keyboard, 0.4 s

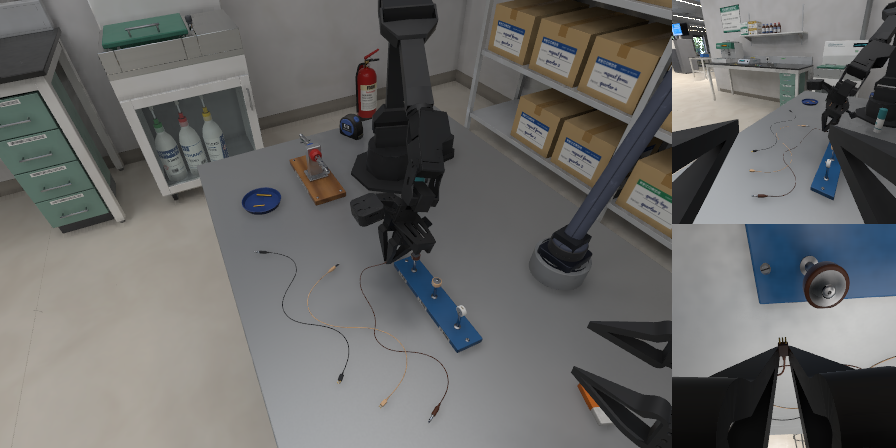R 67 573 518, -30 95 -12, 39 0 -92, 7. L 243 390 208, -79 10 61, 62 6 78, 66. Camera 626, -4 68 74, 100 6 0

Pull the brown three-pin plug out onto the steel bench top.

R> a16 f37 w5 x5
